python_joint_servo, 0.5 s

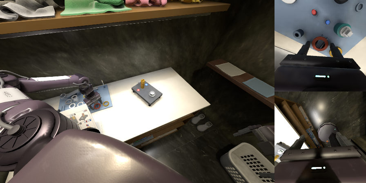R joints 156 66 -144 131 -83 23 -156, 355 -300 294, 0 0 -100, -87 -50 0, 110. L joints 92 93 -126 95 -56 -3 -12, 313 526 28, 0 0 -100, 97 -23 0, 71. Torso joints 822. Base. Camera 121 38 689, 56 31 -77, 48 -88 0
right.servo_j([2.730, 1.159, -2.510, 2.286, -1.449, 0.398, -2.718])
right.gripper.move(0.110)
left.servo_j([1.611, 1.615, -2.200, 1.662, -0.985, -0.053, -0.201])
left.gripper.move(0.071)
torso.move(0.822)
base.move(0.000, 0.000, 0.000)

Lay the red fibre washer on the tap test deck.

left.servo_j([1.610, 1.611, -2.199, 1.658, -0.988, -0.050, -0.201])
left.gripper.move(0.047)
